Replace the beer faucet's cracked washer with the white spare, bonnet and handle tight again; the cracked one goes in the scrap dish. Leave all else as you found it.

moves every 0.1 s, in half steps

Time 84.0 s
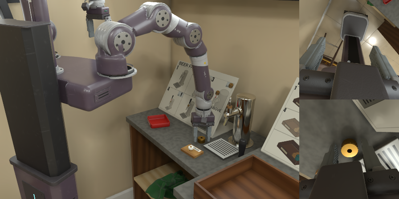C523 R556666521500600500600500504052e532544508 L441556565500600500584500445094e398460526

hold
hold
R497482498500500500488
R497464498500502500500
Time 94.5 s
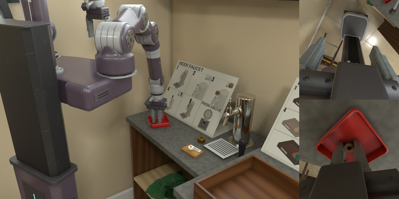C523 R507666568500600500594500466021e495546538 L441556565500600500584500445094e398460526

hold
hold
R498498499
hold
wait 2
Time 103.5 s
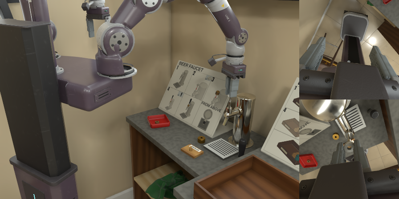C523 R579605506500600500525500403021e532499490 L442556565500600500584500445094e398460526

hold
R498502499
R498506499
R497508498
R497508498
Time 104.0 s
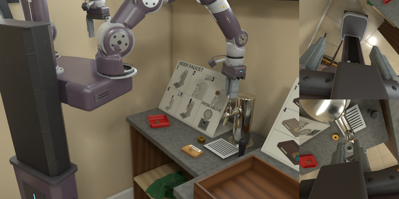C523 R579606506500600500525500403021e532500490 L442556565500600500584500445094e399460526

R498508499
R497508501
R497508501
R497508501
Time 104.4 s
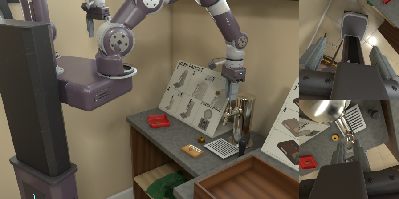C523 R579608506500600500525500403021e533501491 L442556565500600500584500445094e399460526

R497508498
R497508498
R497508498
R497508501
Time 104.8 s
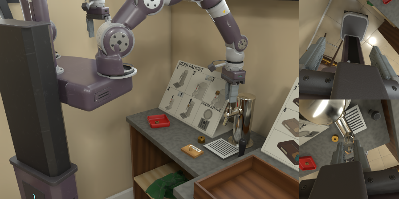C523 R579611506500600500525500403021e534503491 L442556565500600500584500445094e398460526

R497508501
R497510501
R497498501
hold
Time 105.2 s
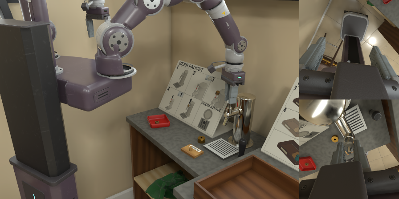C523 R579611506500600500525500403021e534503491 L441556565500600500584500445094e399460526

hold
R497496498
hold
hold
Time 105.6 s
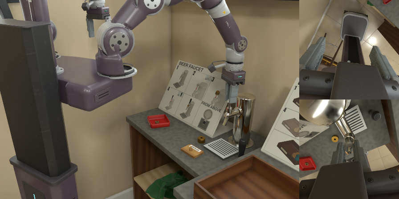C523 R579611506500600500525500403020e534503491 L442556565500600500584500445094e398460526

R497498501
R497504501
R497508501
R497508498
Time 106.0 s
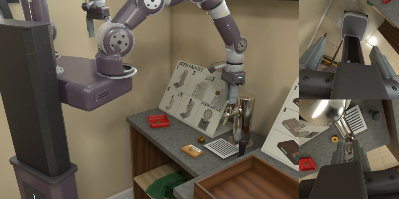C523 R579612506500600500525500403020e534504491 L442556565500600500584500445094e399460526

R497508498
R497510498
R497510501
R497508501
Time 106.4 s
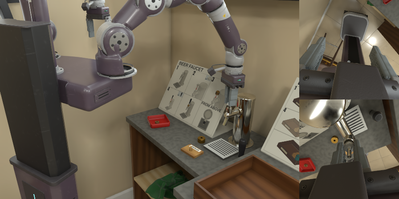C523 R579615506500600500525500403020e535505491 L442556565500600500584500445094e398460526

R497508501
R498508499
R498508499
R497508498
